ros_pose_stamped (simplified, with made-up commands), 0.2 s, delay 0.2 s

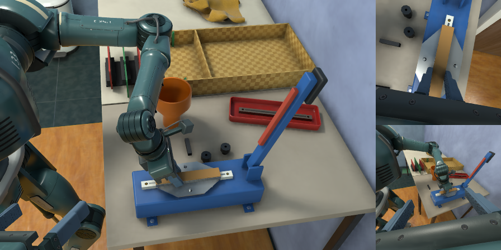R 301 -243 359, 20 90 -39, 93 -5 37, 110. L 452 35 90, 39 12 -91, 30 -95 0, 26. Base. Camera 517 -490 847, -6 67 -74, 99 13 4
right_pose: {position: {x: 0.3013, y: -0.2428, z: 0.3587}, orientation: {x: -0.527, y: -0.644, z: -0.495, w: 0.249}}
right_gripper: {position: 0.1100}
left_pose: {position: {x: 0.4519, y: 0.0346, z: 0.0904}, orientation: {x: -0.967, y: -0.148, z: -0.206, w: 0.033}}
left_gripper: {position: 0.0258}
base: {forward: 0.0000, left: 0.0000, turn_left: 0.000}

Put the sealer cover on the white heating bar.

right_pose: {position: {x: 0.3012, y: -0.2428, z: 0.3587}, orientation: {x: -0.527, y: -0.644, z: -0.495, w: 0.249}}
left_pose: {position: {x: 0.4516, y: 0.0348, z: 0.0801}, orientation: {x: -0.967, y: -0.148, z: -0.206, w: 0.033}}
left_gripper: {position: 0.0198}
